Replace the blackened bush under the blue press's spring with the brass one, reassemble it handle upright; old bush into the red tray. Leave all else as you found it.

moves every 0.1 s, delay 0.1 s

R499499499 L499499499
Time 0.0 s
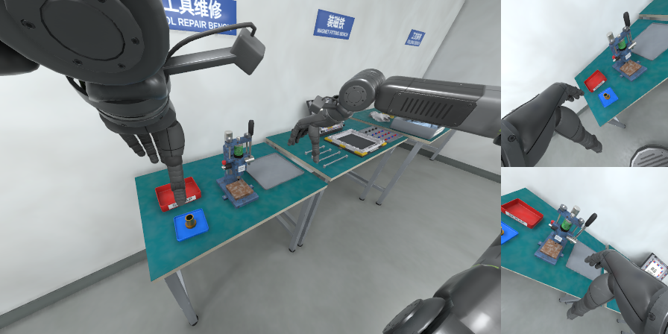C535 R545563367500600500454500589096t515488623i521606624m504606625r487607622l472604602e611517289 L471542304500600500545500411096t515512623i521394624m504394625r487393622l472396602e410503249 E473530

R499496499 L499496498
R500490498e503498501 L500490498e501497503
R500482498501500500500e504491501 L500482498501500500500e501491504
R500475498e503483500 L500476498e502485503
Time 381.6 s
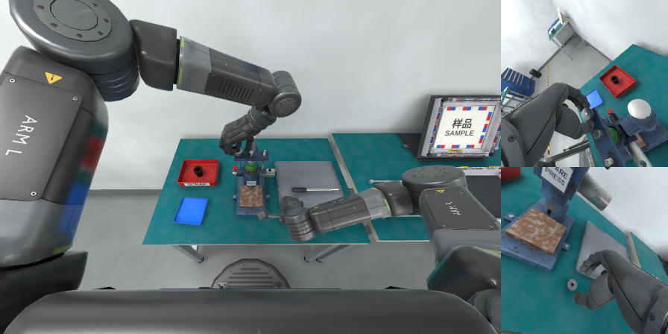C552 R533660314500600500516500599045t515517624i524576626m506576625r490540566l479539559e602581296 L491595340500600500600500493022t515472625i524434626m507435626r490460566l479461559e450519311 E500552

L499500499500502500500t500499499i500502499m500502499
Lt501489497i499506498m500506497r500500499l500500499
L500500499500506500500t502479493i499510497m499510495r500500497l500500497
L500499499500525500500t503474490i498513496m499512494e492489496
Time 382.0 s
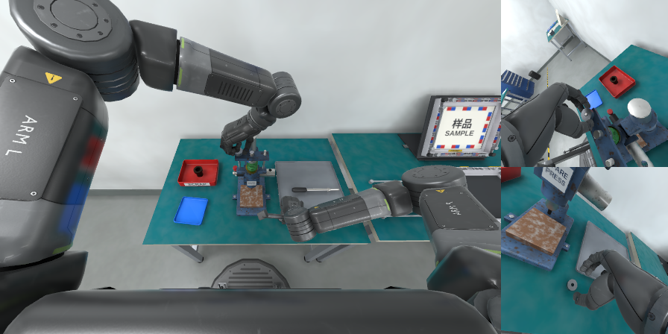C552 R533660314500600500516500599045t515517624i524576626m506576625r490540566l479539559e602581296 L491595340500600500599500489020t515470624i524435625m506436625r490460564l479461558e450518311 E500552

L499499499500548500500m499512495r500500497
L498499499500560499500t502476491i498513496r500500497l501499498
L498499499500563499500l501499498
L498499499500563499500r500500497l501499498e446502494
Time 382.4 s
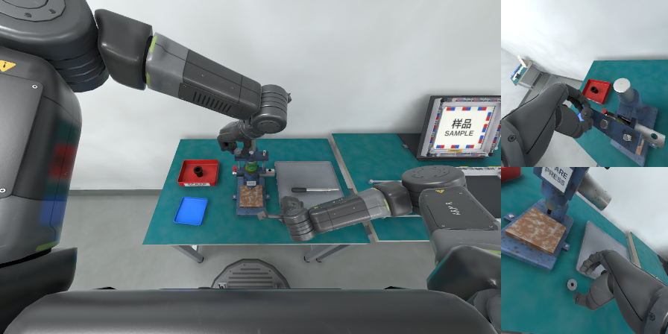C552 R533660314500600500516500599045t515517624i524576626m506576625r490540566l479539559e602581296 L490596340500600500565500424018t516469624i524435625m505437625r490460561l479460555e437513308 E500552

L499499499500562500500l500500498
L499499499500561500500r500499497l500500498
L499499499500561499500e442510483
L499499499500553499500t501476491l500499498
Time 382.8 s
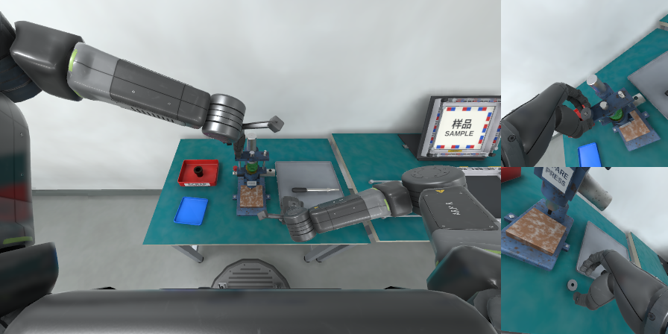C552 R533660314500600500516500599045t515517624i524576626m506576625r490540566l479539559e602581296 L491596340500600499482499402018t516469624i524436625m505437625r491459558l479460553e414517303 E500552

L500499499501546499500
L500499499500541500500r499499499e477506490
L500499498500537500500t501479493i498512496m501511496
L500499499500534500500t500483495i498510497m501509497r499499499
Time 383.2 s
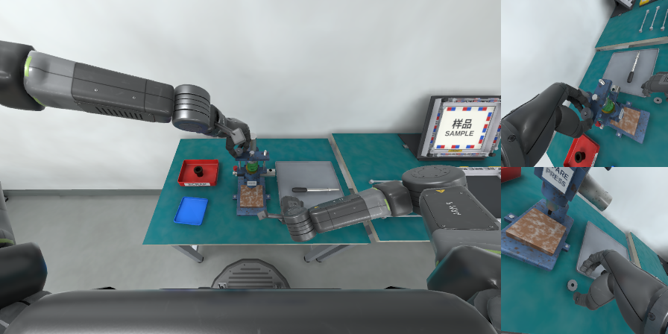C552 R534660314500600500516500599045t515517624i524576626m506576625r490540566l479539559e602581296 L490596339499600500429500430018t515469624i524436625m505436625r490459557l478459551e403520299 E500552

L500499499500533499500t501480493i498511496m500511496r500498499e488525502
L501499499500534499500t502477492i497512496m500512495e486542506
L500499499500537500500e490557510
L500499499500540500500e500553512
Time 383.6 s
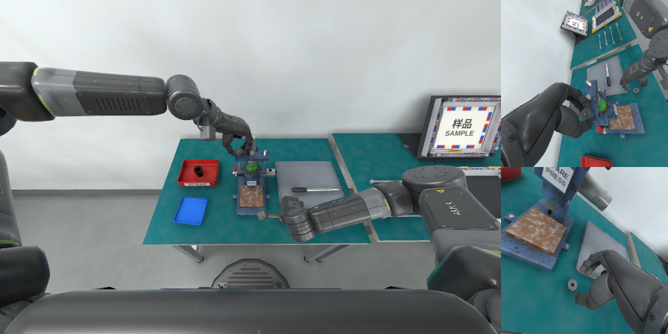C552 R534660314500600500516500599045t515517624i524576626m506576625r490540566l479539559e602581296 L491595340500600500404500471018t515470624i524436625m506437625r490457556l478459551e398534301 E500552

L500499499500544500500t502475491i498513496
L500499498500549500500
L500499498500555500500
L500499499500558500500e546511523
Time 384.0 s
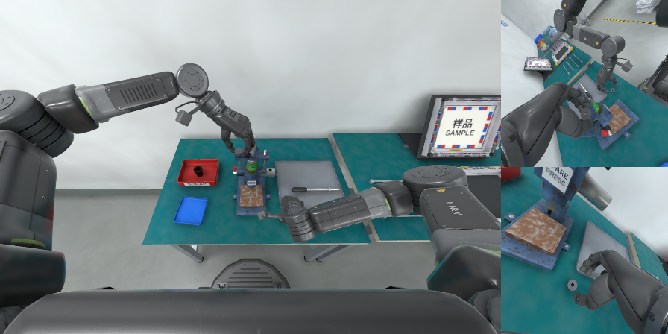C552 R533659314500600500516500599045t515517624i524576626m506576625r490540566l479539559e602581296 L490595340500600500407500537018t514469624i524436625m506436625r490457556l478459551e406548307 E500552

L500499499501562500500
L500499498501563500500e559499520
L500499498501563500500
Re500499500 L500499498501563501500e557483510
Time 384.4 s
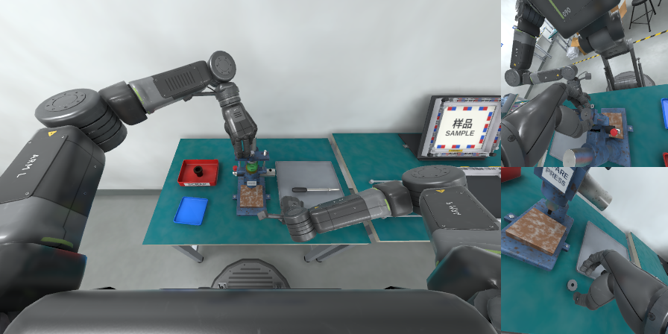C552 R533660314500600500516500599045t515517624i524576626m506576625r490540566l479539559e602581296 L491595340501600500470501595018t514470624i524436625m506437625r490457556l478459551e428549315 E500552

L500499498501563501500e552469504
L500499498501563501500e546465500
L500499498501561501500e536470497
L499499499501541501500
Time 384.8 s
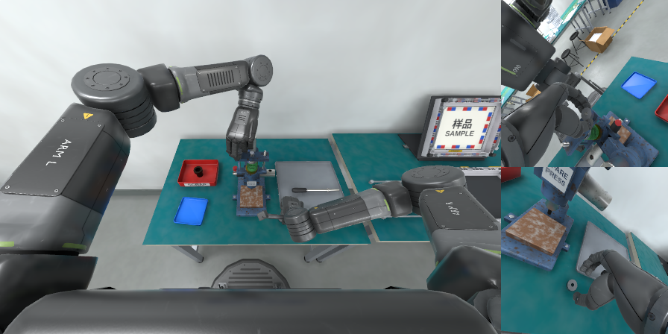C552 R533660314500600500516500599045t515517624i524576626m506576625r490540566l479539559e602581296 L491596339501600499554500584018t516470624i524436625m506437625r490457556l478459551e446537316 E500552

L499499499501518501500
hold
hold
L499499499501499501500t500480493i498511497m500509497
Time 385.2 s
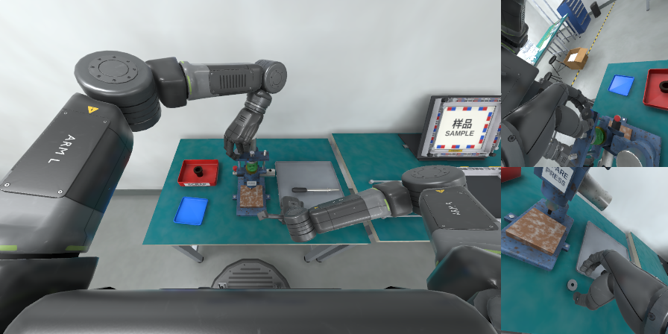C552 R533660314500600500516500599045t515517624i524576626m506576625r490540566l479539559e602581296 L491596339500600499566500575018t516470624i524436625m506437625r490457556l478459551e448536315 E500552

Lt500492498i499504499m500503499
L499499499501498500500t500501500i500499500m500499500
L498499499501494500500t500501500i500499500
L498500499501474500500t500502500i500499500m500499500e492503501
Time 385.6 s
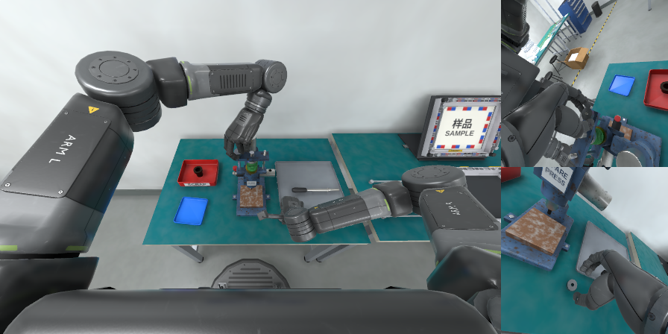C552 R533660314500600500516500599045t515517624i524576626m506576625r490540566l479539559e602581296 L491596339500600499564501577022t517472625i524433626m507436626r490457556l478459551e448536316 E500552

L498500500501452500500t499502500i500498500m500498500
L497500500501440500500t499504500i500496500m500495500r500501501l500500501e469504501
L496499500500437500500i499498500r500502504l500500503
L496498499500437500500r500501503l500501503e450497494
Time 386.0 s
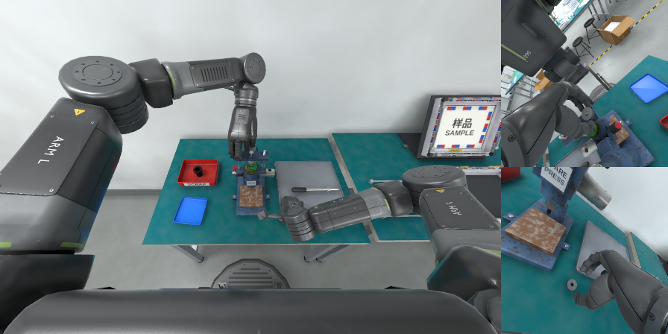C552 R533660314500600500516500599045t515517624i524576626m506576625r490540566l479539559e602581296 L491596340500600500493500600029t516476625i524430626m507432626r490458557l478459552e436538315 E500552

L497498499500437500500r500501506l501502505e444493488
L498498499501437500500l500501503
L499499498501436500500t499500500l500500503e444485478
L499500498500437500500r500500502l500500502e453477475
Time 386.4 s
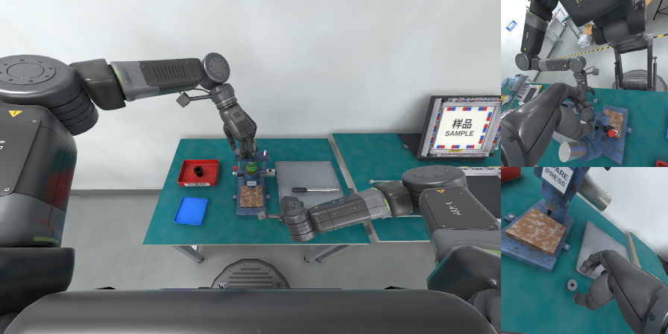C552 R533660314500600500516500599045t515517624i524576626m506576625r490540566l479539559e602581296 L491596340500600500425500566030t516476625i523431626m507431626r490459563l478460557e419536312 E500552

L499499498500438499500r500500502
L499498498501442499500r500500502e480457474
L500498498501448499500l501500501
L501498498501457500500r500501501e524437479
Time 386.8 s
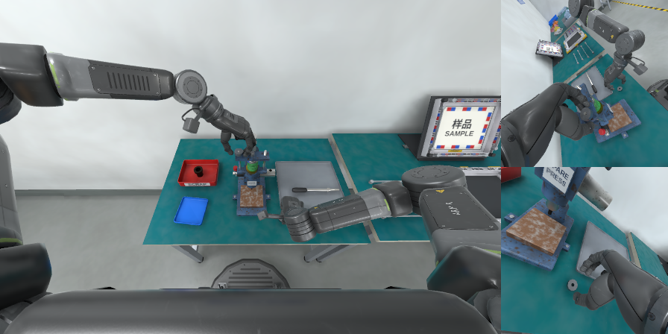C552 R534660314500600500516500599045t515517624i524576626m506576625r490540566l479539559e602581296 L491596340500600500402500479030t515476625i523431626m507431625r490459565l478460558e406517299 E500552

L501499498500471500500
L500499499500483500500l500501501
L500499500500488500500
L499499500501488500500
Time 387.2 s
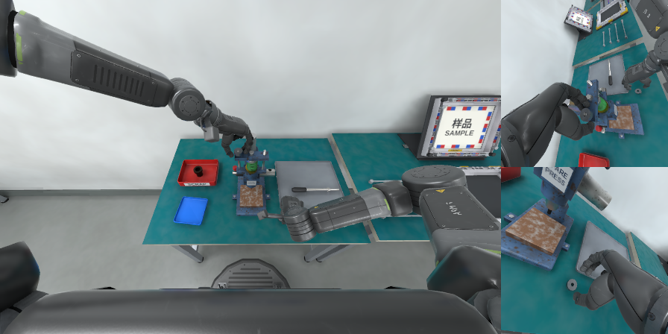C552 R533660314500600500516500599045t515517624i524576626m506576625r490540566l479539559e602581296 L490596340500600500414500450030t515476625i523431626m507431625r490460566l479461560e417501295 E500552

L499499499501488500500e521481493
L499499498500488500500e510491496
L500498498500488500500e505496498
L499499499500488500500e507495497
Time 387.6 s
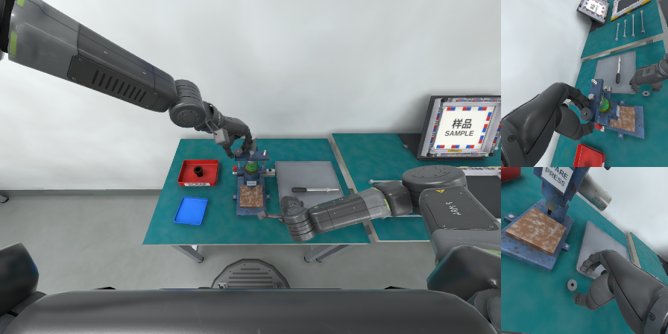C552 R533660314500600500516500599045t515517624i524576626m506576625r490540566l479539559e602581296 L490596339500600500423500436030t515476625i523431626m507431625r490460566l479461560e423496292 E500552

L500499499500488500500
L500500499500486500500e491508504
L501499499500476500500
L499499500500465500500
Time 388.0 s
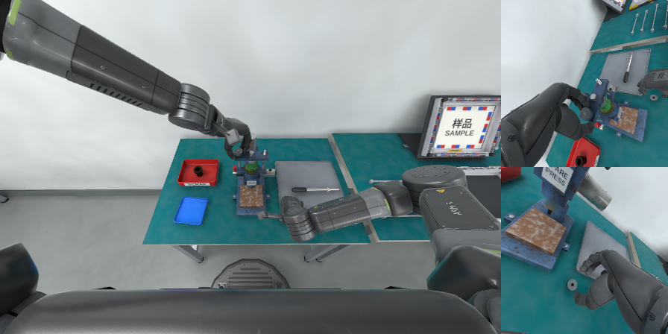C552 R533660314500600500516500599045t515517624i524576626m506576625r490540566l479539559e602581296 L490596339499600500440499420030t515476625i523431626m507431626r490460566l479461560e421498294 E500552

L500498500501458500500
L501498500501451500500
L502499499500444500500e529515520
L501499499500440500500e522536531
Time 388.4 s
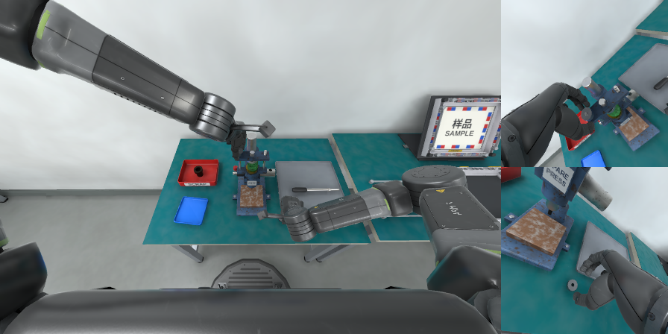C552 R533660314500600500516500599045t515517624i524576626m506576625r490540566l479539559e602581296 L491595340500600501504501400030t515476625i523431626m507431626r490460566l479461560e429501299 E500552

L499500499500438500500e522547534
L498500499500437500500
L499501499499437500500
L500500498499438501500e541512507
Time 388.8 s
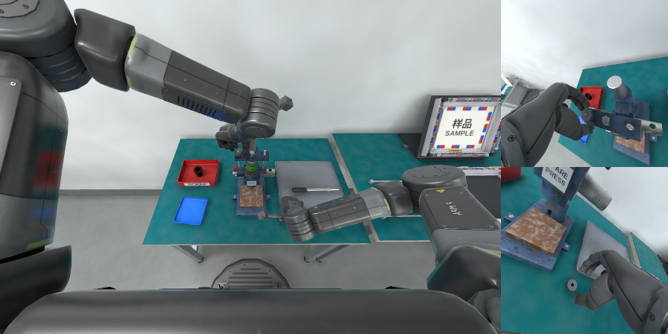C552 R533660314500600500516500599045t515517624i524576626m506576625r490540566l479539559e602581296 L491595340500600501580500440030t515476625i523431626m507431626r490460566l479461560e441515309 E500552

L501500497499440501500
L500499498500460500500
L499500499500483500500
hold
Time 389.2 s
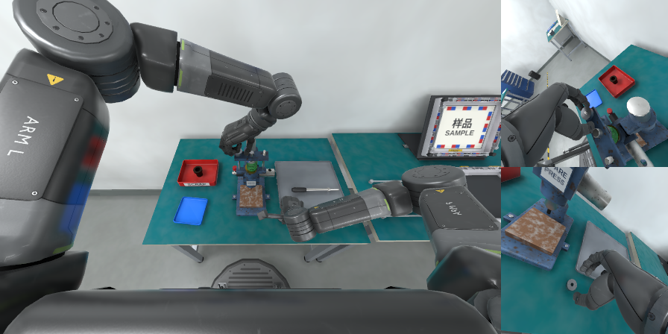C552 R533660314500600500516500599045t515517624i524576626m506576625r490540566l479539559e601581296 L491596340500600500600500494030t515476624i523431626m507431626r490460566l479461560e449519311 E500552

L498499499
hold
hold
Lt500494500i500506500m500506500
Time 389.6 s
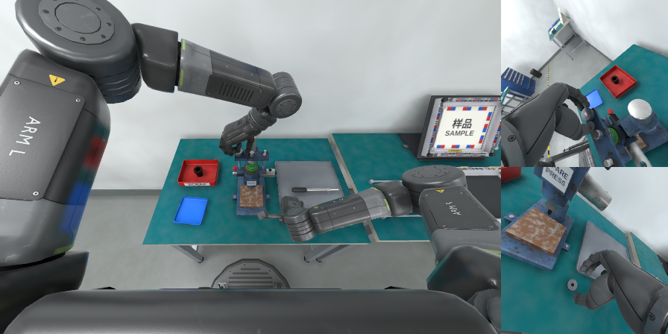C552 R533660314500600500516500599045t515517624i524576626m506576625r490540566l479539559e602581296 L491595340499600500600501494030t515476624i523431626m507431626r490460566l479461560e450520311 E500552

L499499499500501500500
L499499499500502500500i500507500m500506500
Lt500499500i500503499m500502499
L500499499500501499500t501490497i499506498m499505498r500500499l500500499
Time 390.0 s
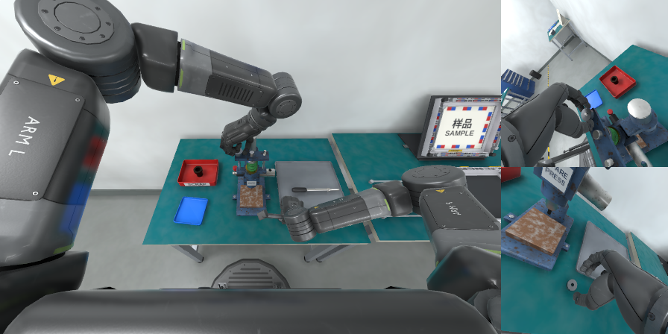C552 R533660314500600500516500599045t515517624i524576626m506576625r490540566l479539559e602581296 L491595340499600500600501492022t515472625i524435626m507435626r490460566l479461560e450519311 E500552

L500500499500505499500t502480494i498510497m499509496r500500497l501500497e499495498
L499499499500526500500t503474490i498514495m499513494
L499499498500548500500t502476491r500500497l501499497
L498499498500560500500t502476491i498514495m500513495r500500497l501499497e467485493
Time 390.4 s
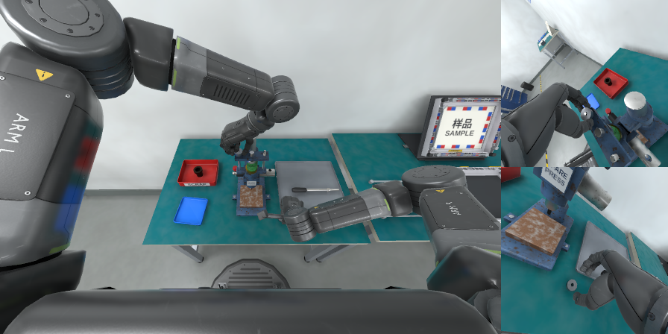C552 R533660314500600500516500599045t515517624i524576626m506576625r490540566l479539559e602581296 L490596340499600500591500459018t516469624i524436625m506435625r490460563l479461557e445516310 E500552

L498499498500563499500r500500497
L498499499500562499500r500500497l500500498e453491490
L499499499500561500500
L499499498500562500500t501476491r500499497l500500498e443503486
